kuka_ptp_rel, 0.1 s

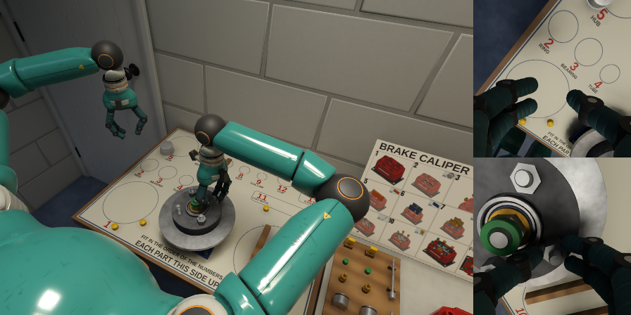R joints 120 55 -69 115 103 -94 104, 421 -64 132, 0 -1 -100, 96 -28 0, 18, tips 0 -17 145, 12 17 146, -12 19 147. L joints 125 83 -73 105 -69 101 1, 479 259 211, 0 0 -100, 62 -78 0, 27, tips 0 23 145, 12 -21 146, -12 -22 146. Torso joints 374. Base. Camera 19 -293 710, 68 28 -67, 42 -91 5

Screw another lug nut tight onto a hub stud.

R: PTP_REL {A1 -0.83, A2 -0.39, A3 1.15, A4 -0.42, A5 -0.04, A6 -1.03, A7 -12.61}
R: GRIP(21.8)
L: GRIP(26.9)
